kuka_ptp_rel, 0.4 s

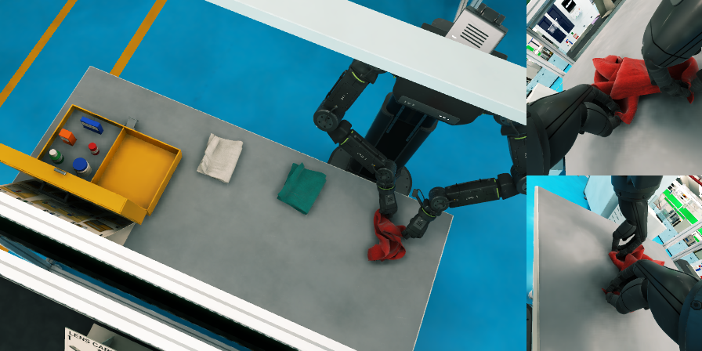R joints 20 20 -86 91 -8 -47 52, 299 55 12, 0 0 -100, 74 68 0, 0, tips 14 37 101, 19 48 105, 6 48 104, -8 34 48, -18 34 43. L joints 10 43 -69 100 -13 -46 74, 348 156 12, 0 0 -100, -98 20 0, 0, tips 14 -40 101, 20 -48 105, 5 -42 102, -8 -35 48, -18 -35 43. Torso joints 916. Base. Camera 1102 -227 1894, -36 -10 -93, -41 91 6

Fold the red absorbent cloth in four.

R: PTP_REL {A1 0.59, A2 0.85, A3 0.13, A4 2.69, A5 1.11, A6 -1.83, A7 -0.73}
R: SET_index({index_x 0.6, index_y -0.9, index_z -0.5})
R: SET_middle({middle_x -0.7, middle_y -0.9, middle_z -0.6})
R: SET_ring({ring_x -0.9, ring_y 0.7, ring_z -0.6})
R: SET_little({little_x -0.4, little_y 1.2, little_z -0.6})
L: PTP_REL {A1 0.30, A2 0.99, A3 0.11, A4 2.23, A5 1.06, A6 -1.30, A7 -0.69}
L: SET_thumb({thumb_x -0.2, thumb_y -2.5, thumb_z -0.9})
L: SET_index({index_x -0.6, index_y 2.4, index_z -0.2})
L: SET_middle({middle_x -0.6, middle_y 1.5, middle_z 0.2})
